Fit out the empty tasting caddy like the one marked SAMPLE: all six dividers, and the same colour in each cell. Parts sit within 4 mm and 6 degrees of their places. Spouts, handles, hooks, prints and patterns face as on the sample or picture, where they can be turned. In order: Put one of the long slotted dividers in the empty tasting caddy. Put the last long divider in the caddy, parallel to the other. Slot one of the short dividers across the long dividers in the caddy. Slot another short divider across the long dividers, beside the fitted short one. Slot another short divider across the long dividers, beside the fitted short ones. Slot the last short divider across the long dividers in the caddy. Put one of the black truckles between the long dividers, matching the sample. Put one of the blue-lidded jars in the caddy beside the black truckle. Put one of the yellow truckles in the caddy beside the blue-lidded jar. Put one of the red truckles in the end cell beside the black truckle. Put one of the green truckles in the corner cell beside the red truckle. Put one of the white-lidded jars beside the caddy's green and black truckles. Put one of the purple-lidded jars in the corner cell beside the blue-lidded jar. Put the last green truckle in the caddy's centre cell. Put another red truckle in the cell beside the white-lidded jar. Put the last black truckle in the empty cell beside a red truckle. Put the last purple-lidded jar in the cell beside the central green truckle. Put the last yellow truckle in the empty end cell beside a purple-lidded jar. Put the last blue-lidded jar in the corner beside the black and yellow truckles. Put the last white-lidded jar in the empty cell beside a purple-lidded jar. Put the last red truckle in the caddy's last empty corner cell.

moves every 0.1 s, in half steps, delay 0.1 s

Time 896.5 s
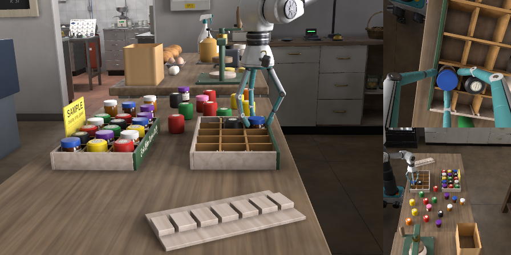C515 R544569528500600500408500539051t500469699i527516699m472516700e623467564

R504444518500484500500
R503432541500466500500t500497500i503501500m497501499
R505436578500436500500t500495500i505503500m495503499
R505454610500412500500
R506472633500394500500
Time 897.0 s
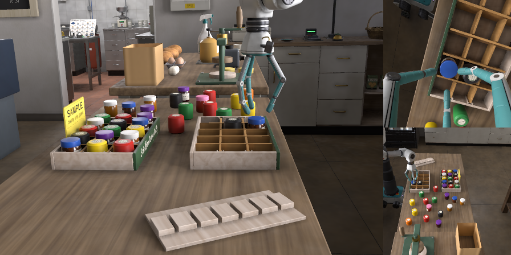C515 R544560534500600500403500525056t500465699i530517699m470517699e627463564

R507486643500384500500
R508494645500380500500
R508500647500378500500
R508506647500376500500
R508510647503378501500
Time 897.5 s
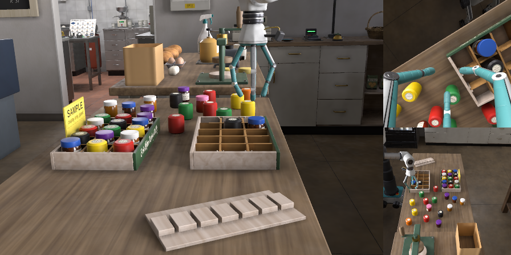C515 R545557562500600499413500451062t500463699i532519699m467519699e634460565

R507514637503386501500
R507516624503396501500
R506514595502418499500
R505510566502442499500
R504504537503466501500
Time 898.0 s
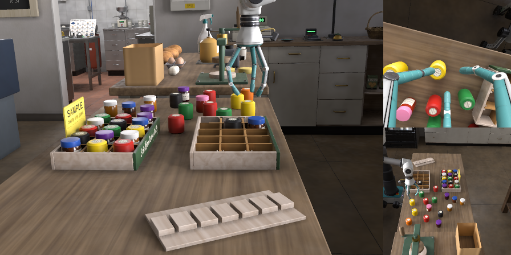C515 R546560588500600499469499405062t500463699i532519699m467519699e631461565

hold
hold
hold
hold
hold
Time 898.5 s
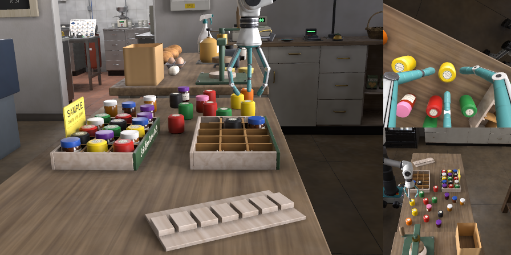C515 R546561593500600500484500401062t500463699i532519699m467519699e631462565

R501514496e485504501
R499534496e477510499
R498550494e470514499
R499554496500500500500t500502500i498499500m502499500
R501540497t500504500i496498500m504498500
R503524497
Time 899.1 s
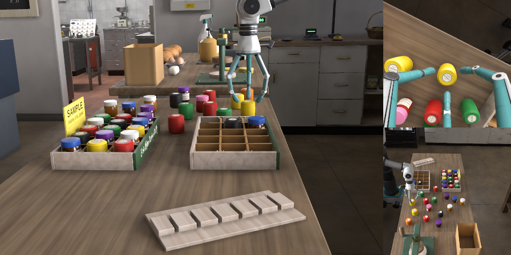C515 R545568593500600500484500401061t500463699i532519699m467519699e628463564

Rt500504500i496498500m504498500
Rt500504500i496497500m504498500
Rt500504500i496497500m504498500
Rt500504500i496497500m504498500
Rt500504500i496498500m503498500
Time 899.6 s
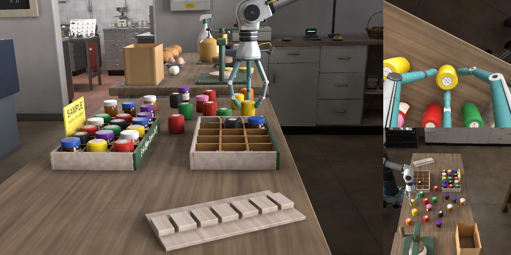C515 R546571593500600500484500401048t500470699i526515699m474516699e627464564

R501496497t500499500i499500500m503498500
Rt500503500i494497499m505497499
Rt500511497i485491495m515491496
R501488497t500520494i475485491m523486492
R501474497t500521494i474485491m525485491
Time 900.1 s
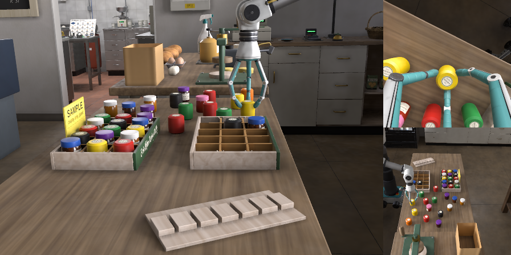C515 R546571593500600500484500401042t500472699i524514699m476514699e627464564

R501444491500506500500i475485491m525485491
R502410480500514500500t500518495
R501392458500538500500
R498396429500566500500
R498420404500592500500
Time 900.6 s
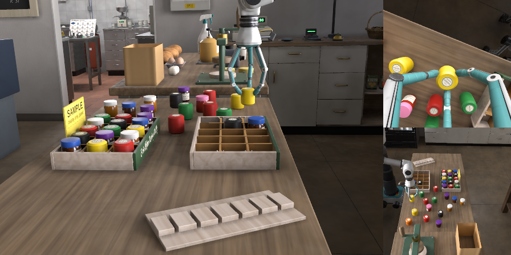C515 R545558590500600500472500404040t500474698i523513699m477514699e631460565

R497450387500608500500
R497472381500616500500
R498488379498620501500
R497494377498622501500
R497496375498622501500
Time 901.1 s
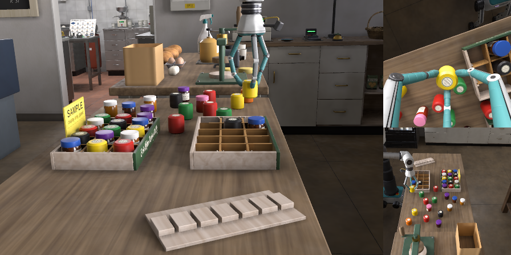C515 R544550568500600500415500448040t500474698i523513699m477514699e635458565

R497498375498622501500
R499498374497622499500
R497500377497622499500
R497500377500622500500m525486491
R497502377500622500500e464514499
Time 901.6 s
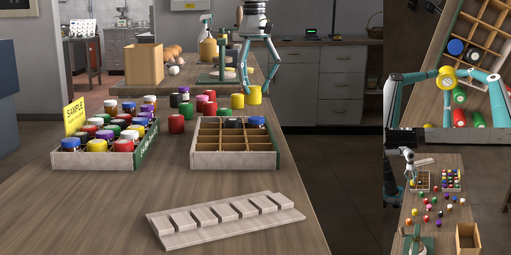C515 R543551544500600500404500527040t500474698i523513699m477514699e632460565

R497504377500622500500e457514497
R498506379498618501500
R498508385498614501500
R499508401498598501500
R500506424500576500500
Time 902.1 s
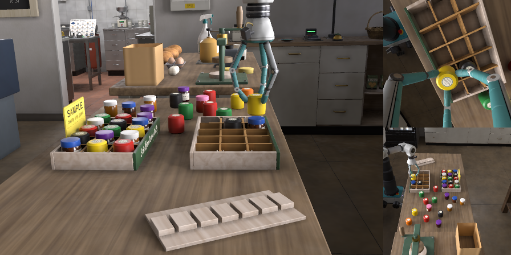C515 R542552521500600500453500588040t500474698i523513699m477514699e623463564

R500502449500550500500
R501500472
hold
hold
hold
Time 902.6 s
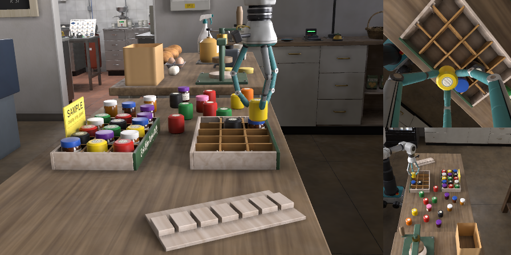C515 R542553513500600500479500598040t500474698i523513699m477514699e617466563

hold
R501516497500502500500t500516496i478486492m523487492
R501536497t500513497i481488494m520489493
R501564497t500511497i484489494m517490494
R501578496500502500500t500510498i485491495m515491495
R501574496t500509498i486492496m514492496
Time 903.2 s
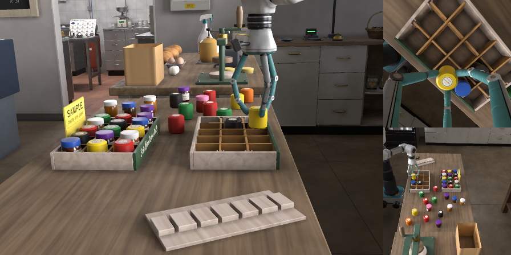C515 R542560513500600500480500598040t500473698i523513699m477514699e617468563

R503558497t500507499i490494497m510494497
R504536499t500503499i496498499m504498499
R503518497t500500499i501500500m500501500
Rt500499500i501501500m499501500
Rt500499500i501501500m499501500
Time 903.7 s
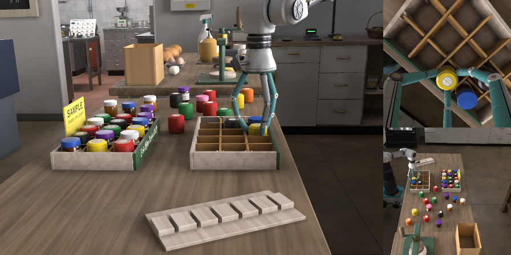C515 R542570513500600500481500598044t500472698i525513699m476515699e615472562

Rt500498500i502501500m498501500
Rt500497500i503502500m497501500
Ri504502500
Rt500499500
R501496497i504502501
R501484497i504502501
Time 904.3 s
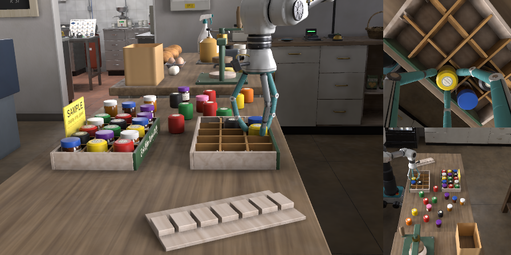C515 R542570512500600500481500598050t500468699i526514699m473516699e615472562

R499466496501498502500i505502501
R491438486500490500500i502501500
R477416470502476499500t500497501i502501500m497502500e477478499
R450420438502452499500t500495501i502502500m496502500
R425438407502426499500m496502500
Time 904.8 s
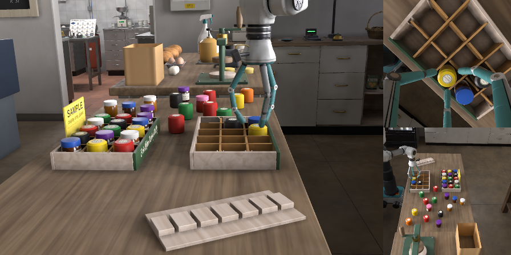C515 R541562511500600500476500597053t500468699i531517699m472517699e615470562

R405462384500406500500t500497500
R398480374500396500500
R401490379501400502500e367518436
R414494391501412502500
R435496416501432502500
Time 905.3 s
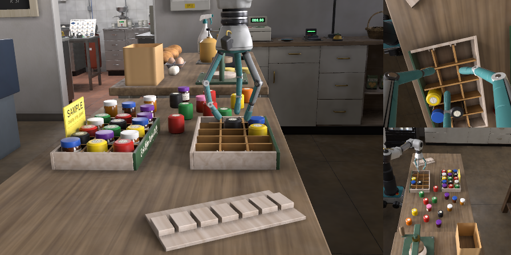C515 R523555491500600500426500567061t500463699i532518699m468519699e590474553

R455496441500452500500
R476498466500472500500
hold
hold
hold
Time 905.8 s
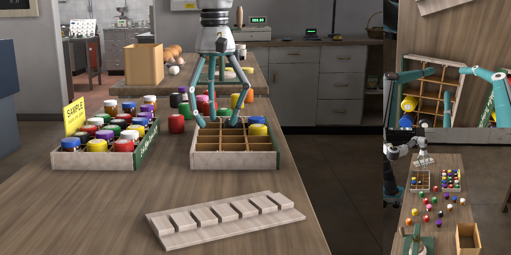C515 R514555479500600500408500539061t500463699i532518699m468519699e577475545

hold
B500499500
B500496500
B501489500
B503480500
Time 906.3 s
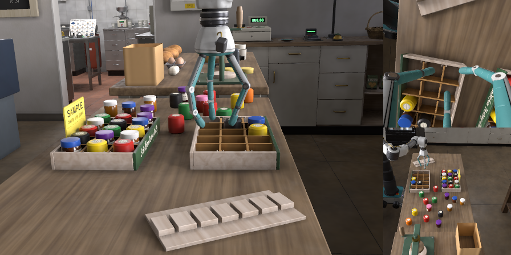C515 R514554480500600500408500539061t500463699i532518699m468519699e577475546

B504471499
B505463499
B506456499
B506450500
B507446500
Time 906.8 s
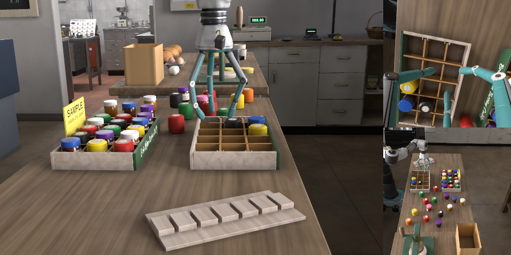C515 R514554499500600501408500539061t500463699i532518699m468519699e578475563

B508442499
B508438499
B508435499
B509433499
B509433499
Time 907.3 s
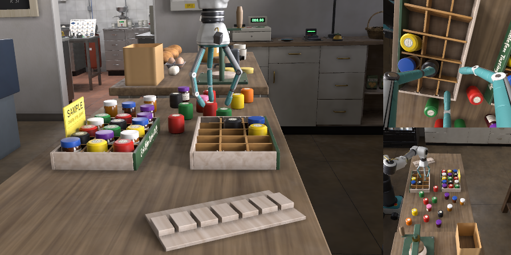C515 R515555533500600500408500540061t500463699i532518699m468519699e579475595

B509433499
B508435499
R503496495 B508438499
B507442499
B507447499
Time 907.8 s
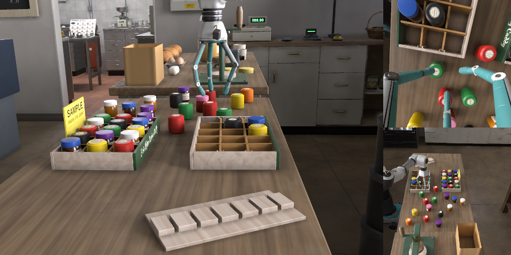C515 R516555570500600500408500540061t500463699i532518699m468519699e580475631

B506452499
B506459500
B505466500
B504474500
B502481499
